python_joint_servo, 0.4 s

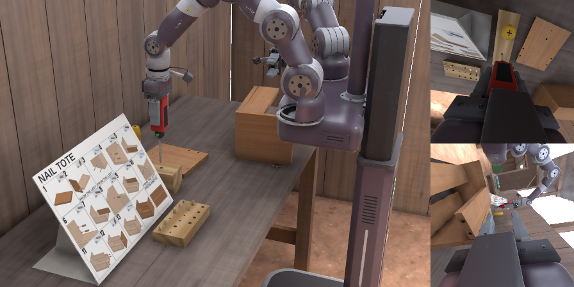R joints 55 53 27 77 -146 -109 -77, 296 -317 1001, -6 100 -1, 0 1 100, 40. L joints 8 25 14 97 1 42 -6, 471 241 997, 2 0 -100, 4 -100 0, 46. Torso joints 727. Base. Camera -274 1684 1663, 33 -84 -42, -93 -37 0
right.servo_j([0.956, 0.931, 0.463, 1.341, -2.548, -1.906, -1.350])
right.gripper.move(0.040)
left.servo_j([0.131, 0.443, 0.252, 1.689, 0.010, 0.735, -0.102])
left.gripper.move(0.046)
torso.move(0.727)
base.move(0.000, 0.000, 0.000)

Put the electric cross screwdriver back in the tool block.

left.servo_j([0.132, 0.450, 0.264, 1.696, 0.010, 0.709, -0.103])
left.gripper.move(0.036)
